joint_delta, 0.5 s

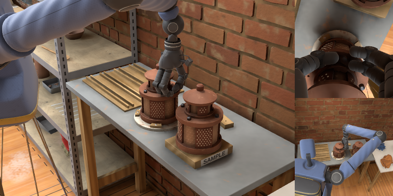R joints 123 39 -122 116 -72 20 -52, 678 -222 142, -4 -2 -100, -82 -57 4, 18, tips 0 -21 159, 15 19 160, -15 20 160. Torso joints 606. Base. Camera 332 -1576 826, 16 88 -45, 98 -20 -3

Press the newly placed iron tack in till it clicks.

R512526512518497527635501t500500500i500499500m500499500 B500500500
